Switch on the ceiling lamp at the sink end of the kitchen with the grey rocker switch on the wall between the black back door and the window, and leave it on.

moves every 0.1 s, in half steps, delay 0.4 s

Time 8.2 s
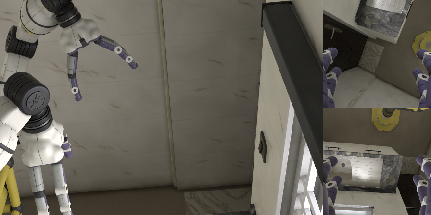C541 R409764481501600501486500599202t529383735i529616735m471616735r471384735e332739413 L430772613536591481412527462202t529617735i529383735m471383735r471617735e335776687

hold
Lt500488505i500507503m500507503r500493503
Lt500441516i500522509m500522509r500478509
Lt500392510i500571516m500571516r500429516
Lt500361483i500586512m500586512r500414512
Lt500385463i500578502m500578502r500422502
Lt500436468i500541498m500541498r500459498
Lt500469479i500513499m500511499r500489499
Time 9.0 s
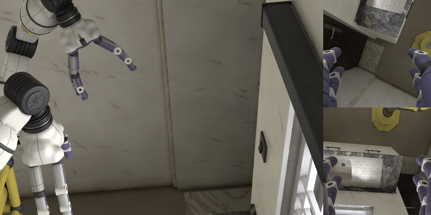C541 R409764481501600501486500599202t529383735i529616735m471616735r471384735e332739413 L430772613536591481412527462154t529577748i529398741m471398741r471602741e335776687

Lt498472480i500516499m500501499r500499499
Lt491490491i500544482m500507487r500493487
Lt480517501i500540456m500514459r500486459
Lt477527502i500533431m500500435r500500435
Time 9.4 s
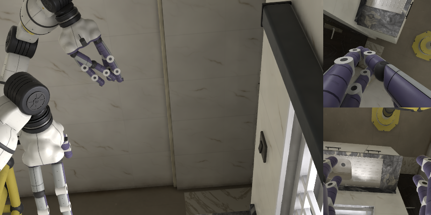C541 R409764481501600501486500599202t529383735i529616735m471616735r471384735e332739413 L430772613536591481412527462000t529469733i529452752m471483749r471517749e335776687

Lt479528502i500523436m500495443r500505443
Lt492517500i500502464m500492463r500508463
Lt495511500i500494487m500497490r500504490
Lt498505501m500496495r500504495
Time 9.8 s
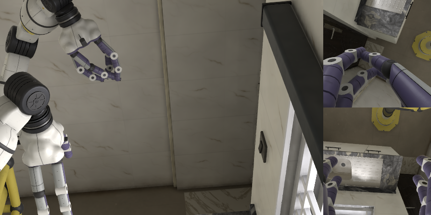C541 R409764481501600501486500599202t529383735i529616735m471616735r471384735e332739413 L430772613536591481411527462000t514475731i529464734m471490724r471510724e335776687

Lt499500500i500500495m500498497
L509504493498496499500t500499500r500501497
L523510481495492497500t501498499i500501498
L543520467491488495500i500501499
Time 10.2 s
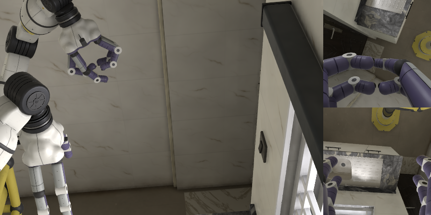C541 R409764481501600501486500599202t529383735i529616735m471616735r471384735e332739413 L430772613536591481411527462000t500502733i529480678m471484677r471517677e335776687

L560526454488484493500t500500501
L570530446486482492500e517500491
L574532442487480490500i500501499e522500490
L579536438486480489500t500500501e544514493
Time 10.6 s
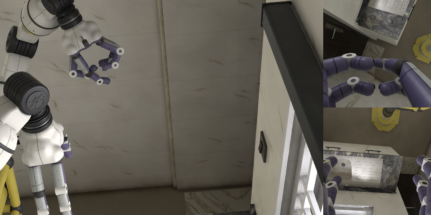C541 R409764481501600501486500599202t529383735i529616735m471616735r471384735e332739413 L433773610539590480414528458000t501500733i529481674m471482673r471518674e336776687

L581536439486482489500e548518494
L583536443486482489500e537510489
L582534442486482489500e531502483
L580532440484482488500e529500482
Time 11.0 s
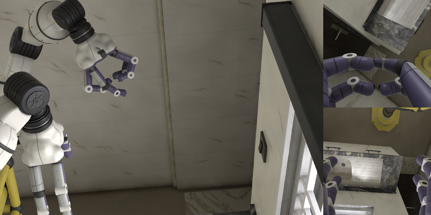C541 R409764481501600500486500599202t529383735i529616735m471616735r471384735e332739413 L449780598545587479422527443000t500500734i529482673m471482673r471518674e341775684

L582532442484482488500e530500481
L583532443485482486500e530498476
L585534444487480487500e534498471
L585530444487482487500e536498468
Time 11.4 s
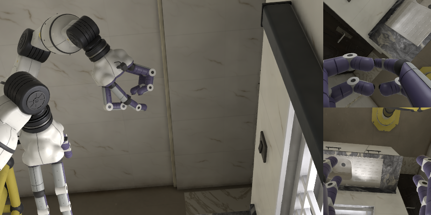C541 R409764481501600500486500599202t529383735i529616735m471616735r471384735e332739413 L467788585553582478433525430000t500500735i529482673m471482673r471518674e351776679

L589530444485482486500e538498464
L589530448485480486500e536498463
L590530451485480486500e539498458
L590528451487482487500e538498455
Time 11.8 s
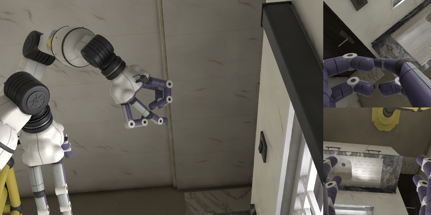C541 R409764481501600500486500599202t529383735i529616735m471616735r471384735e332739413 L486794573561577479446521419000t500500735i529482673m471482673r471518674e359775671

L590526454487482487500e540500449
L596526457487480487500e542502446
L596524460487480487500e542504441
L593520465488482486500e539504442
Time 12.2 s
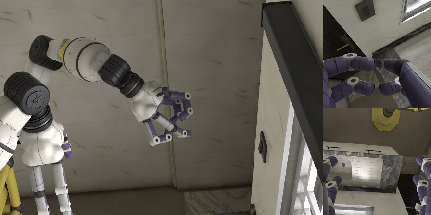C541 R409764481501600500486500599202t529383735i529616735m471616735r471384735e332739413 L506801561568571482460516410000t500500735i529482673m471482673r471518674e369773661

L586518470488482486500
L574512477488482486500
L564510482489482487500
L548506489492486490500
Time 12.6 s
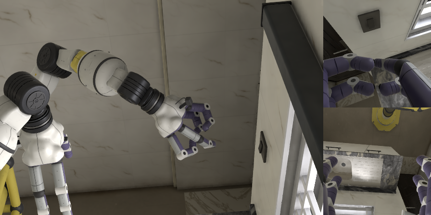C541 R409764481501600500486500599202t529383735i529616735m471616735r471384735e332739413 L526806552574566486474509404000t500500735i529482673m471482673r471518674e379774646

L535504493493492491500
L521500496497496493500
hold
hold
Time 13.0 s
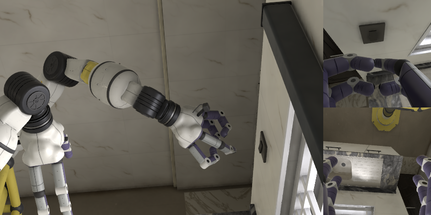C541 R409764481501600500486500599202t529383735i529616735m471616735r471384735e332739413 L542809548579560491487502401000t500500735i529482673m471482673r471518674e388776634

hold
L503500502
L515502502
L530502501
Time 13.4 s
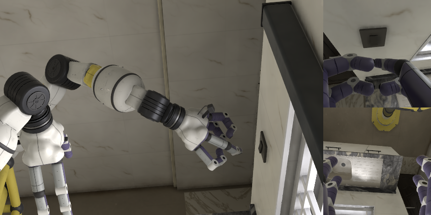C541 R409764481501600500486500599202t529383735i529616735m471616735r471384735e332739413 L546809547581558492490500400000t500500735i529482673m471482673r471518674e390777631

L541504501
L546504502
L543502502
L538500502e515512474
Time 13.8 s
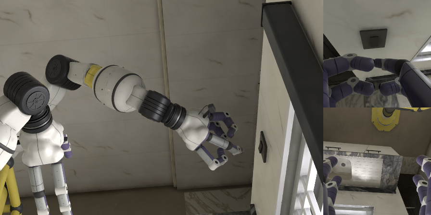C541 R409764481501600501486500599202t529383735i529616735m471616735r471384735e332739413 L548809547581558492490500401000t500500735i529482673m471482673r471518674e390777631

L531500500
L523500500
L516500500
L511496502
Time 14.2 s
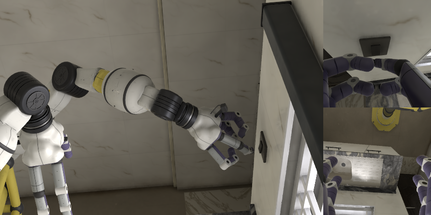C541 R409764481501600500486500599202t529383735i529616735m471616735r471384735e332739413 L557810548580559492490500401000t500500735i529482673m471482673r471518674e396782625

hold
hold
hold
L488498500t501499500
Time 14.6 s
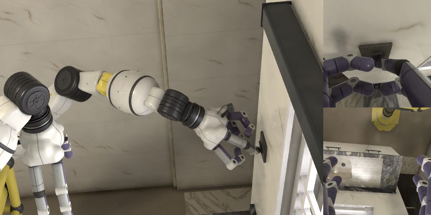C541 R409764481501600500486500599202t529383735i529616735m471616735r471384735e332739413 L562810548581559492490500401000t499500734i529482673m471482673r471518674e399785621

L468498499
L438498498
L416498496
L404500496
L407502496e447460543
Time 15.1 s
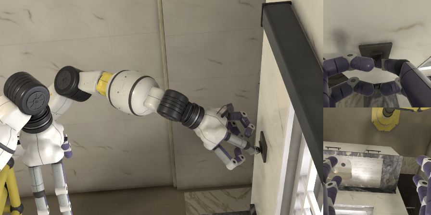C541 R410764481501600501486500599202t529383735i529616735m471616735r471384735e332739413 L561810548581558492490500401000t500500735i529482673m471482673r471518674e398784622

L426502495500500504500
L448500497
L475502499
L495502501
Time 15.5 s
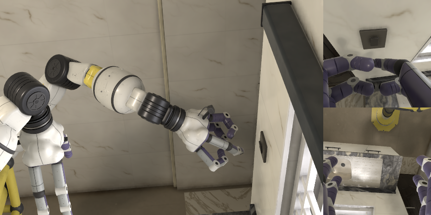C541 R409764481501600501486499599202t529383735i529616735m471616735r471384735e332739413 L545810547583556492490500400000t500500735i529482673m471482673r471518674e388776632

hold
hold
Lt500501501i500500501m500500501r500500501
Lt504517506i500495517m500495517r500505517
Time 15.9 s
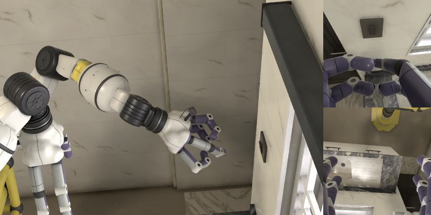C541 R409764481501600501486499599202t529383735i529616735m471616735r471384735e332739412 L532810546583556492491500400000t500500735i529482673m471482673r471518674e381771638

Lt511548511i500469548m500469548r500531548
Lt518585506i500428558m500428558r500572558
Lt521584497i500412538m500412538r500588538
Lt515562489
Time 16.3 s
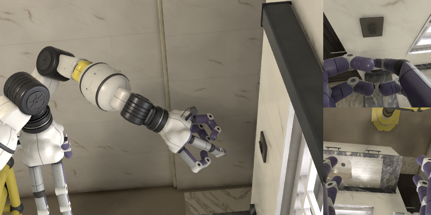C541 R409764481501600501486500599202t529383735i529616735m471616735r471384735e332739413 L533810547582557492490500400000t500500735i529482673m471482673r471518674e381771637

Lt508530492
Lt505514494i500492498m500492498r500508498
Li500496499
hold
